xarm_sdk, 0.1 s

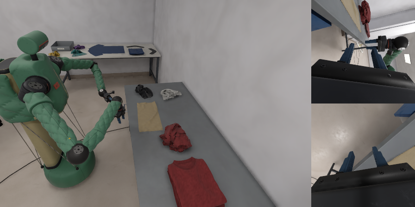R 638 -205 862, 10 1 -99, 56 83 7, 51. L 584 45 879, 58 -81 -11, -30 -33 89, 49. Base. Camera 655 -1284 1814, 21 78 -58, 97 -22 5
right.set_servo_cartesian([638.1, -205.2, 861.6, 176.3, 4.6, 145.8])
right.set_gripper_position(394)
left.set_servo_cartesian([584.0, 44.8, 879.2, 96.8, -26.0, 32.5])
left.set_gripper_position(376)
base.move(0.0, 0.0, 0.0)

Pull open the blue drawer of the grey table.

right.set_servo_cartesian([638.4, -205.2, 861.5, 176.3, 4.6, 145.8])
left.set_servo_cartesian([597.1, 75.7, 857.3, 98.0, -15.5, 46.5])
